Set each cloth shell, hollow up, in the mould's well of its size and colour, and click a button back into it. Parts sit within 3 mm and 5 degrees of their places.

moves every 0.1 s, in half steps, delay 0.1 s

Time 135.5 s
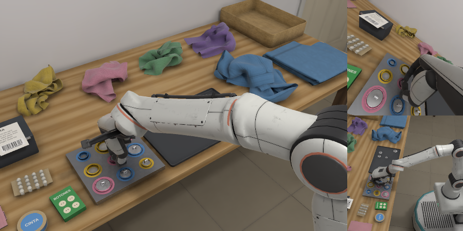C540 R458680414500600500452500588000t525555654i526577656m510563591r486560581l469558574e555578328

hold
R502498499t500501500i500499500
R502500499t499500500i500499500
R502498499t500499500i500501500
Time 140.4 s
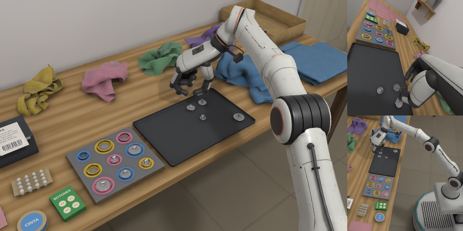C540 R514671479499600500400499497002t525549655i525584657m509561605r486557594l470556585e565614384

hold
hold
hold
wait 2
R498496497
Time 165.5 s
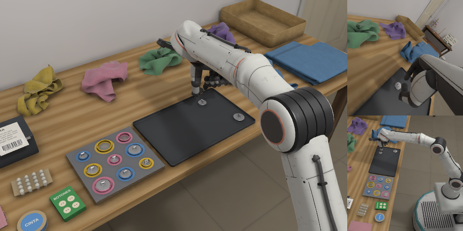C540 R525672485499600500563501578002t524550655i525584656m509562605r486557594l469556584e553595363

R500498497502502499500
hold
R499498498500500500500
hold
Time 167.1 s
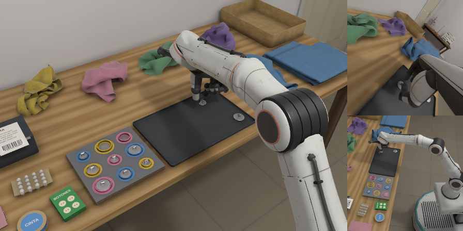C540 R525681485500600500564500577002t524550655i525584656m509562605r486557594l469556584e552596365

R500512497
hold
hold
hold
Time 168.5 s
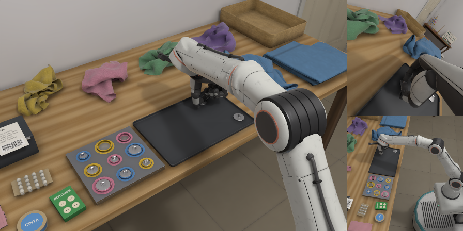C540 R525683485500600500564500577000t525554654i526577656m509562604r486557592l470556583e552597365

R502488499m500500495r500500496l501501496
R500474497m500500496r500500496l500501497
R500460497i501497499m500500496r500501496l500501497
R491452491500496500500m500500496r500501496l500501497
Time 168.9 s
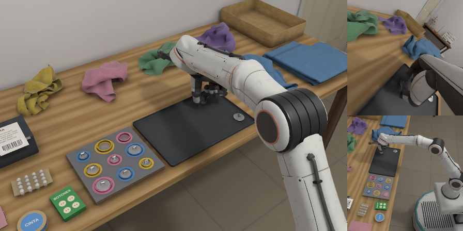C540 R525680485500600500564500577000t524555654i526577656m509562597r486557587l470557578e552596364

R477450482500488500500m500500496r500501496l500501497
R460458467500478500500m500501497r499501497
R442470453500470500500
R433486447500466500500m500501499r499502499
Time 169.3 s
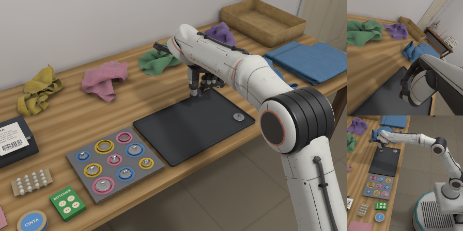C540 R519670480500600500554500584000t524554654i527577656m509563593r486558583l469559575e553591357

R430492447500464500500
R430494447500464500500
R430494447500464503500
R430496447500464503500
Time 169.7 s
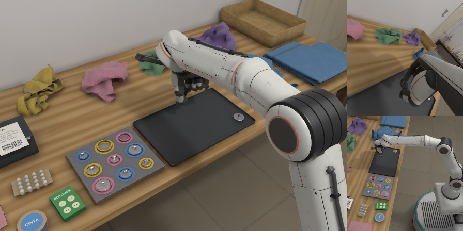C540 R503669469501600500530499595000t524554654i527577656m509563592r485560582l469559575e553585348

R429498445498464501500
R430498447498464501500
R430498447500464503500
R432500446500464503500
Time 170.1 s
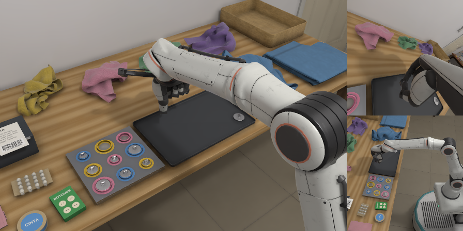C540 R488669457501600500503500600000t524554654i527577656m509563592r485560582l469559575e553583342

R430502447500464503500
R428502448500464503500
R431506448498464501500
R439510453498464501500
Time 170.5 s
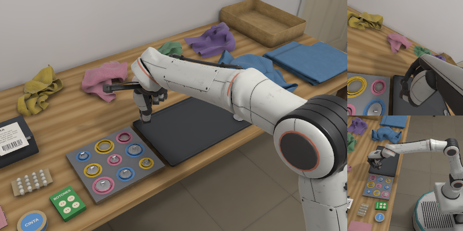C540 R472669445501600501476500597000t524554654i527577656m509563592r485560582l469559575e552582339

R450514462498464504500
R467514474498468504500
R481512484500476503500
R493508493500488503500
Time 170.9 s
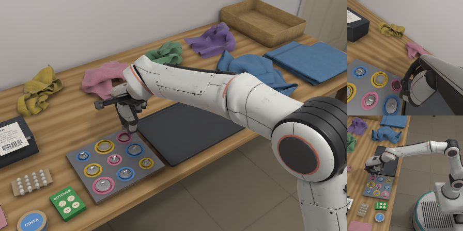C540 R462672438501600501453500588000t524554654i527577656m509563592r485560582l469559575e551582338

R499504498
hold
hold
hold
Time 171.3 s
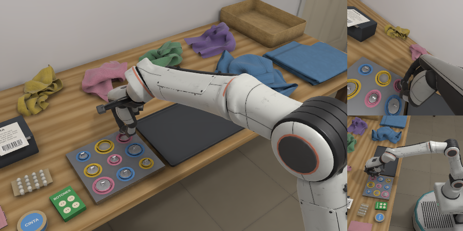C540 R462673438500600500450500586000t524554654i527577656m509563592r485560582l469559575e551582338

hold
R502508499500498500500
R500520497
R500526497
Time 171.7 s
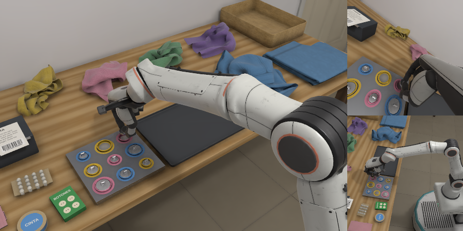C540 R462676438500600500449500586000t524554654i527577656m509563592r485560582l469559575e551582339

R500522500
R500514500
R502508499
R502502499
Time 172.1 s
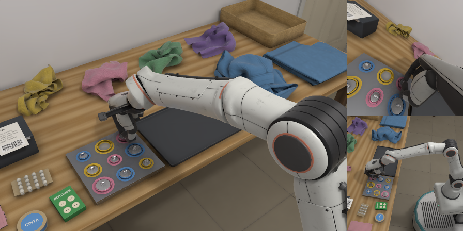C540 R461680437500600500449500586000t524554654i527577656m509563592r485560582l469559575e550583340

hold
hold
hold
Rt501503499
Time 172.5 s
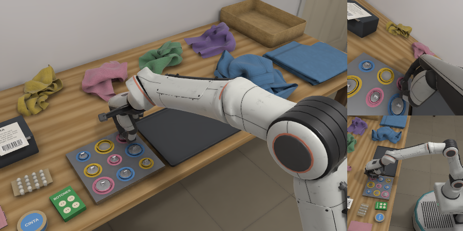C540 R461680437500600500449500586000t524554654i527577657m509563592r485560582l469559575e550583340

R502500499t501501500i500498499
Rt500499500i500501500
R502498499
R502494499t500498500i500502500
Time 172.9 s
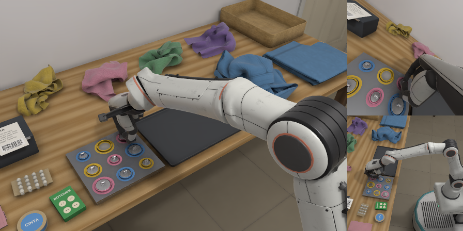C540 R461680437500600500449500586000t524553654i527578657m509563592r485560582l469559575e550583340

R502484499t500498500i500502500
R500474500t500497500i500503500
R497476507i499505500m500499504r500499503l500499502
R494484512m500499508r500500505
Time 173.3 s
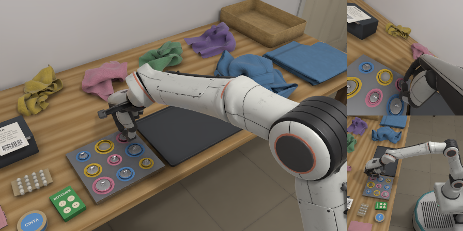C540 R461676438500600500449500586001t524550654i526581657m509563593r485559583l469558575e551582339

R492496513m499499510r500499506l501497505
R493504510m499500508r500500505l501498505
R498514504m500500503l500500502
R501516502m500500503r500500503l501500502
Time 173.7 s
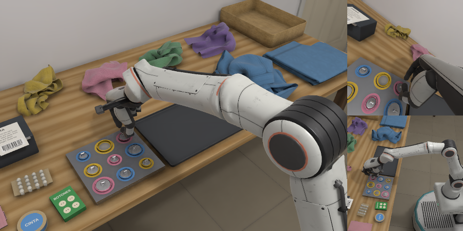C540 R459677440500600500449500586002t524550654i526584657m509562603r486559590l469556580e549584341

R502520499l501500502
R502528496r500499502l501499503
R502536496t500500502r500499502l500500503
R502544496t501499504
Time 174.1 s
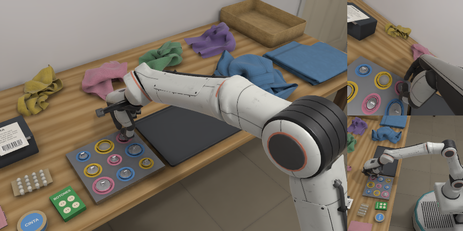C540 R459678440499600501449499586001t524551651i526584657m509562605r486558592l470555584e549584342

R502552496r500499501
R502556496
R502556496t501495507
Rt502494509
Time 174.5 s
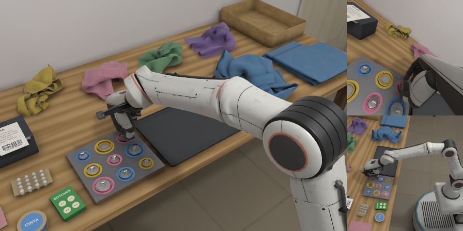C540 R459680439499600501449499586000t523554648i526584657m509562605r486557593l469556585e548584342

Rt503493511
Rt503492512
R502550499t503491513
R498530501t503490513
R495506503t504489513
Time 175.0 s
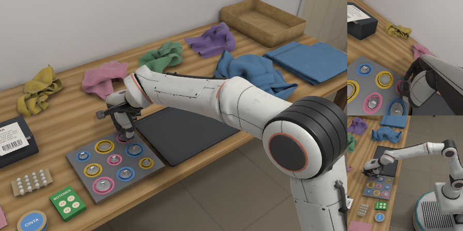C540 R459678440499600501449499586000t523553652i526584657m509562605r486557593l469556585e548584342

R495484503t504489512
R498464504500500500500t504490508
R510458503501492502500
R527462507501484502500t499503496
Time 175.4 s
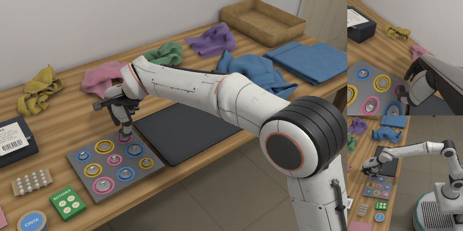C540 R459672441500600500447500585010t527542663i526584657m509562605r486557593l469556585e549584341

R557476514500476500500t497507493
R581484521500470500500t497507493
R593486524500468503500
R596490525500466503500
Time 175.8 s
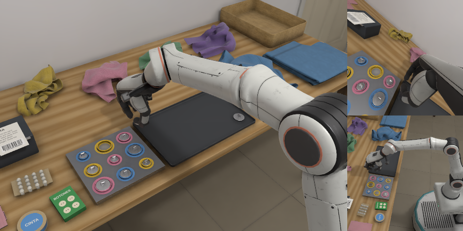C540 R474668445500600500431500572002t524549655i526584657m509562605r486557593l469556585e557581341

R596494525498466501500
R600498527498466501500
R599496528498466501500
R600496527498466501500
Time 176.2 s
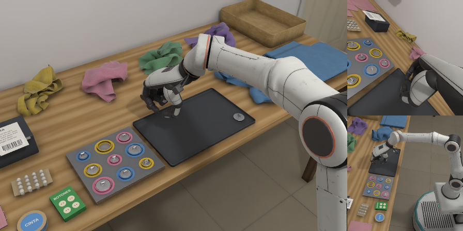C540 R495667451499600501415499552002t524550655i526584657m509562605r486557593l469556585e564581344

R600500527499466498500
R600500527499466498500
R599500525497466500500
R602500526497466500500
